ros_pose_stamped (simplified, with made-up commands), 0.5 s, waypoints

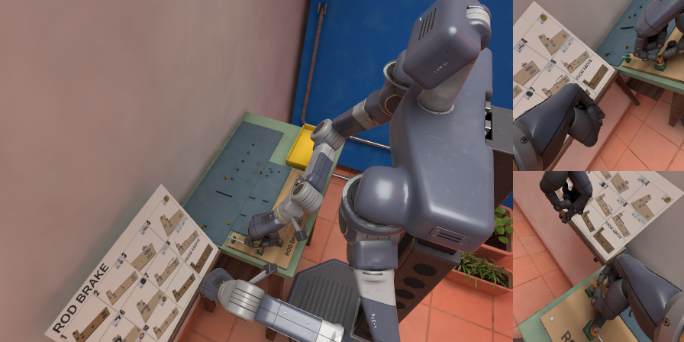R 336 158 35, 4 15 -99, 88 46 10, 0, tips 17 35 106, 18 56 108, 7 43 67, -10 41 60, -21 40 54. L 362 338 66, -1 0 -100, -90 43 1, 0, tips 21 -44 80, 18 -47 124, 6 -44 74, -10 -40 66, -22 -39 60. Base. Camera 138 635 1005, 26 -59 -76, -92 -39 0
right_pose: {position: {x: 0.3362, y: 0.1579, z: 0.0350}, orientation: {x: -0.515, y: -0.854, z: -0.075, w: 0.024}}
right_gripper: {position: 0.0000}
right_thumb: {thumb_x: 0.0172, thumb_y: 0.0349, thumb_z: 0.1056}
right_index: {index_x: 0.0185, index_y: 0.0561, index_z: 0.1083}
right_middle: {middle_x: 0.0065, middle_y: 0.0435, middle_z: 0.0673}
right_ring: {ring_x: -0.0097, ring_y: 0.0412, ring_z: 0.0596}
right_little: {little_x: -0.0210, little_y: 0.0404, little_z: 0.0541}
left_pose: {position: {x: 0.3619, y: 0.3383, z: 0.0657}, orientation: {x: 0.533, y: -0.846, z: -0.002, w: 0.002}}
left_gripper: {position: 0.0000}
left_thumb: {thumb_x: 0.0210, thumb_y: -0.0443, thumb_z: 0.0802}
left_index: {index_x: 0.0177, index_y: -0.0470, index_z: 0.1243}
left_middle: {middle_x: 0.0058, middle_y: -0.0436, middle_z: 0.0743}
left_ring: {ring_x: -0.0099, ring_y: -0.0402, ring_z: 0.0662}
left_little: {little_x: -0.0222, little_y: -0.0385, little_z: 0.0597}
base: {forward: 0.0000, left: 0.0000, turn_left: 0.000}

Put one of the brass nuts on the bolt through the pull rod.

right_pose: {position: {x: 0.3361, y: 0.1577, z: 0.0274}, orientation: {x: -0.515, y: -0.854, z: -0.075, w: 0.023}}
right_thumb: {thumb_x: 0.0173, thumb_y: 0.0374, thumb_z: 0.1047}
right_index: {index_x: 0.0188, index_y: 0.0530, index_z: 0.1069}
right_middle: {middle_x: 0.0065, middle_y: 0.0436, middle_z: 0.0675}
right_ring: {ring_x: -0.0098, ring_y: 0.0412, ring_z: 0.0596}
right_little: {little_x: -0.0207, little_y: 0.0404, little_z: 0.0542}
left_pose: {position: {x: 0.3617, y: 0.3384, z: 0.0657}, orientation: {x: 0.533, y: -0.846, z: -0.002, w: 0.002}}
left_thumb: {thumb_x: 0.0209, thumb_y: -0.0441, thumb_z: 0.0804}
left_index: {index_x: 0.0176, index_y: -0.0476, index_z: 0.1248}
left_middle: {middle_x: 0.0058, middle_y: -0.0435, middle_z: 0.0742}
left_little: {little_x: -0.0219, little_y: -0.0385, little_z: 0.0599}
